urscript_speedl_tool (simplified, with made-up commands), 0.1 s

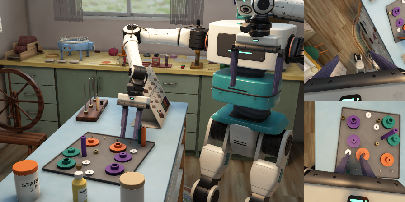R -88 598 1323, -13 94 -32, -93 -1 37, 43. L 330 318 1093, 0 100 0, -81 0 59, 128. Base. Camera 1419, 0 32 95, 100 -1 0

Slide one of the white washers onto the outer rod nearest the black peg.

right: speedl(in_tool([0.037, -0.069, 0.031, 0.07, 0.10, 0.03]), a=5)
right: rq_move(168)
left: speedl(in_tool([0.000, 0.000, 0.000, 0.00, 0.00, 0.00]), a=5)
left: rq_move(0)
set_base([0.000, 0.000, 0.00])
